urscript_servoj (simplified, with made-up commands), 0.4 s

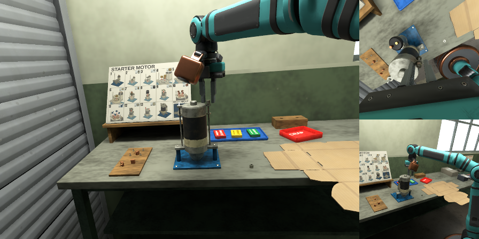R joints 1 4 84 0 91 -135, 702 -8 240, 0 0 -100, -71 -70 0, 24. Camera 61 352 385, 90 -35 -28, -38 -92 -8
servoj([0.0126, 0.0777, 1.4710, 0.0001, 1.5913, -2.3637])
rq_move(199)

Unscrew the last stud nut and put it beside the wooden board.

servoj([0.0121, 0.0789, 1.4705, 0.0016, 1.5938, -1.3877])
